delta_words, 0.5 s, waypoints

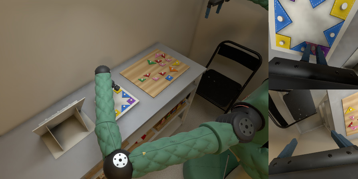R 549 606 1245, 0 100 0, -81 0 -58, 110. L -173 878 709, 0 100 0, -65 0 -76, 19. Camera 912, 0 75 66, 100 1 0

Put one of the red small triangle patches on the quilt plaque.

R right 0 tipaway 0 L right 2 up 19 away 1 tipaway 0 open 1
